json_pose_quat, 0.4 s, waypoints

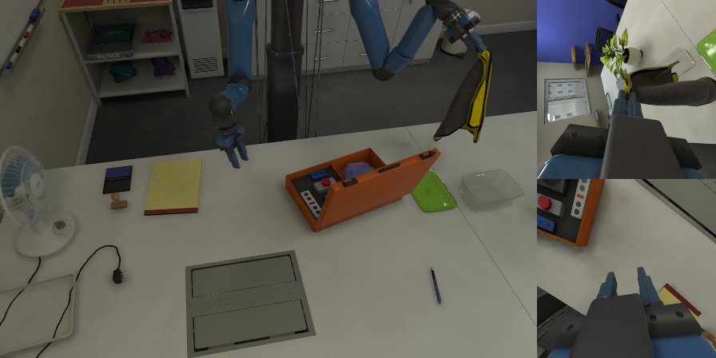R 487 -281 235, 22 21 -95, 71 -70 0, 39. L 423 549 554, 71 50 -50, -40 -29 -87, 6. Base. Camera 1445 -336 1182, -67 11 -74, 17 99 0
{"right": {"position": [0.487, -0.281, 0.235], "rotation": [0.058, -0.912, -0.381, -0.143], "gripper": 0.039}, "left": {"position": [0.423, 0.549, 0.554], "rotation": [0.444, -0.770, 0.396, -0.230], "gripper": 0.006}, "base": [0.000, 0.000, 0.000]}

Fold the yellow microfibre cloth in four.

{"right": {"position": [0.486, -0.285, 0.234], "rotation": [0.061, -0.913, -0.377, -0.146]}, "left": {"position": [0.423, 0.545, 0.556], "rotation": [0.443, -0.771, 0.397, -0.227], "gripper": 0.007}, "base": [0.001, -0.099, 0.001]}
